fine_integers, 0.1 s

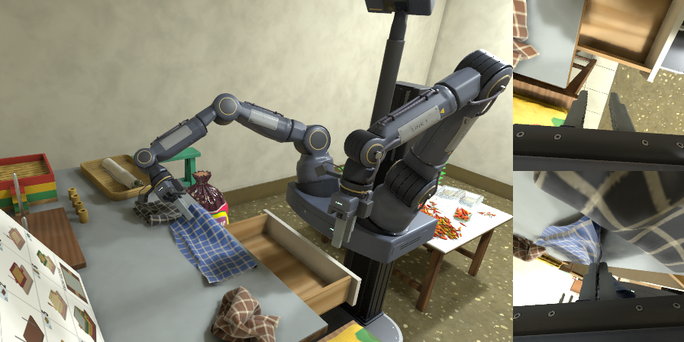R 561 -188 824, -29 77 -57, -68 -58 -44, 2. L 388 240 932, 9 0 -100, -98 -18 -9, 30. Base. Camera 997 675 1390, -57 -72 -39, -80 59 7
56061,-18755,82425,-21671,7257,7492,222,38767,24020,93177,-23692,19712,-1074,2967,0,0,0

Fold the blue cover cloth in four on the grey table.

56014,-18575,82767,-21969,6639,6834,0,38764,24026,93177,-23697,19708,-1077,2967,-11,-2,0
